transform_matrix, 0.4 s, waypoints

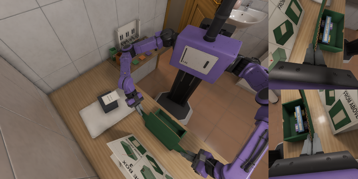R 575 -114 148, 18 66 -73, 97 -26 0, 6. L 628 186 148, -6 -68 -73, -100 10 0, 6. Base. Camera 830 35 844, -44 -34 -83, -59 80 -2
right matrix: 0.188 0.966 0.176 0.575 0.706 -0.257 0.659 -0.114 0.682 0.001 -0.731 0.148; gripper: 0.006
left matrix: -0.074 -0.995 -0.064 0.628 -0.725 0.098 -0.682 0.186 0.685 -0.004 -0.729 0.148; gripper: 0.006
base: 0.000 0.000 0.000

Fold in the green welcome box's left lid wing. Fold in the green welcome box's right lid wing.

right matrix: 0.403 0.826 0.394 0.556 0.610 -0.563 0.558 -0.107 0.682 0.015 -0.731 0.148; gripper: 0.000
left matrix: 0.161 -0.971 0.176 0.608 -0.703 -0.238 -0.670 0.185 0.692 -0.016 -0.721 0.148; gripper: 0.000
